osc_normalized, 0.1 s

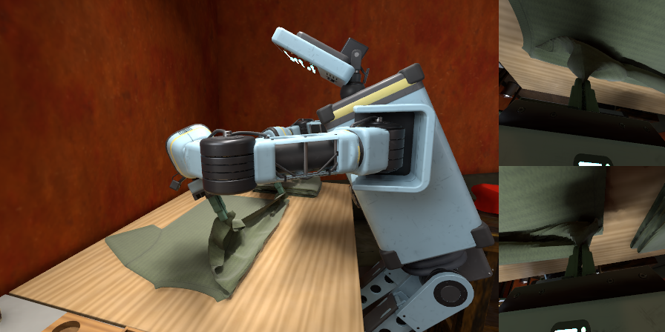R 360 -224 68, -51 1 -86, 0 -100 -1, 4. L 430 235 125, -47 1 -88, -1 -100 0, 4. Base. Camera 145 919 427, 29 -93 -21, -95 -30 1

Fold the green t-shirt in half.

[-0.033, 0.001, 0.018, -0.004, -0.002, -0.001, 0.95, -0.068, 0.002, 0.049, 0.000, 0.000, 0.000, 0.95, 0.000, 0.000, 0.000]
